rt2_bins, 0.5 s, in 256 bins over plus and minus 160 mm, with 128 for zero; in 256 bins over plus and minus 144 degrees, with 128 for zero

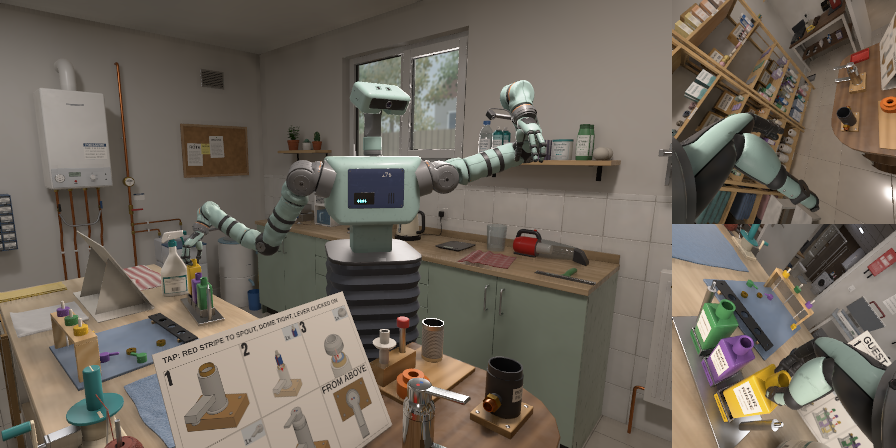R -155 -661 174, 0 0 -100, 77 -63 -1, 17, tips 13 23 104, 18 53 105, 3 53 105. L 316 366 561, 0 0 -100, -100 0 0, 81, tips 13 10 103, 18 -89 104, 3 -90 105. Base. Camera 1360 -246 571, -98 9 -17, 9 100 -1

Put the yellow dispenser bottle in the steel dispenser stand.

0 128 128 120 128 128 128 247 128 128 128 128 128 128 128 128 128 128 128 128 128 128 128 0 128 128 128 128 128 128 128 128 128 128 128 128
